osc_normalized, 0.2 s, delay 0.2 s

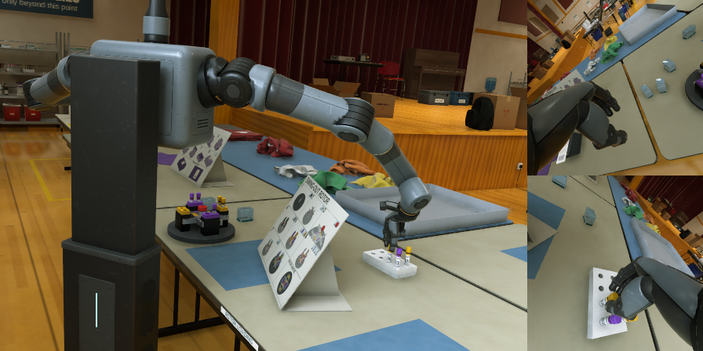R 482 -594 887, 0 1 -100, 93 38 0, 19, tips 17 29 124, 25 64 125, 6 64 125, -13 40 66. L 591 361 1089, 0 0 -100, -89 46 0, 39, tips 17 -19 124, 26 -74 125, 6 -75 124, -13 -40 66. Base. Camera -1066 -732 1425, 91 34 -23, 37 -93 8

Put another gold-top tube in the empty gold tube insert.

[0.000, 0.000, 0.000, 0.000, 0.000, 0.000, 0.69, 0.000, 0.020, 0.000, 0.003, -0.016, 0.000, 0.000, -0.025, 0.000, 0.000, 0.000, 0.000, 0.000, 0.000, 0.000, 0.000, 0.000, 0.000, 0.19, 0.000, 0.000, 0.000, 0.000, 0.000, 0.000, 0.000, 0.000, 0.000, 0.000, 0.000, 0.000, 0.000, 0.000, 0.000]
